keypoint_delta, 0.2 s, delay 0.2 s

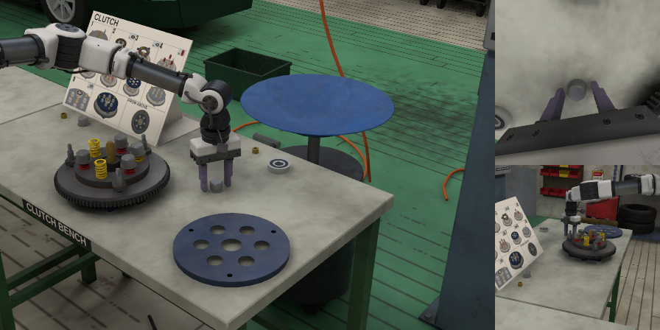R -65 803 1379, 0 100 0, -90 0 -43, 50. Base. Camera 820, 1 48 88, 100 -1 0

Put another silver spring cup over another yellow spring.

R500500500477500488524500511 B500500500
